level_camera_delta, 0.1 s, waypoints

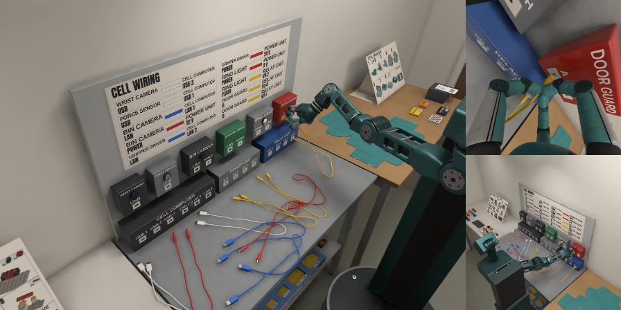R 273 805 1318, -53 66 53, 38 -38 85, 1, tips 0 -10 137, 5 3 134, -9 5 138. Base. Camera 976, 1 61 79, 100 -1 0

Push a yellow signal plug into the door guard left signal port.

R494501505502500502499t500514489i486492488m517490484 B499500500
